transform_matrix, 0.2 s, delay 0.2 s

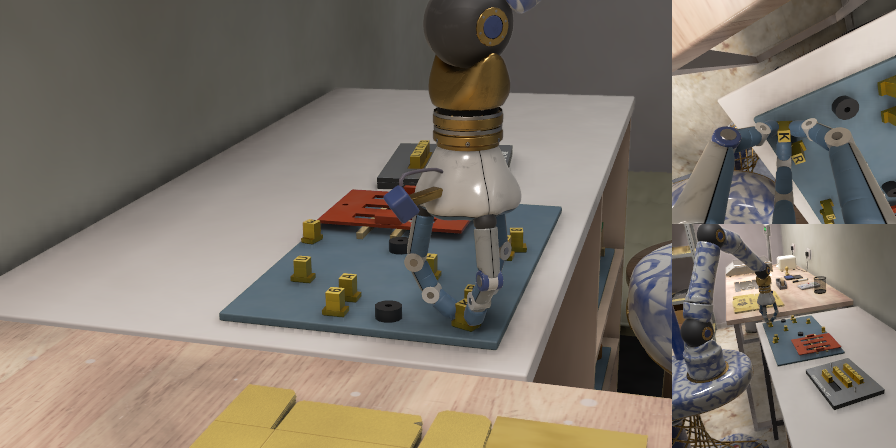R 355 314 32, 0 1 -100, 57 -82 -1, 13, tips 0 -15 146, 13 8 145, -12 7 145. Base. Camera 165 1185 395, 32 -90 -31, -94 -33 -3
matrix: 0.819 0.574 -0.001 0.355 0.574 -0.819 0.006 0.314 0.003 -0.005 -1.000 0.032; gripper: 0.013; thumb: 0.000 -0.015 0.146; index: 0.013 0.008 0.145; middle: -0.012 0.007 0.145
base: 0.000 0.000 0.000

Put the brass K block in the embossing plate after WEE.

matrix: 0.819 0.574 -0.001 0.355 0.574 -0.819 0.005 0.312 0.003 -0.005 -1.000 0.054; gripper: 0.000; thumb: 0.000 -0.010 0.144; index: 0.008 0.003 0.143; middle: -0.007 0.005 0.143
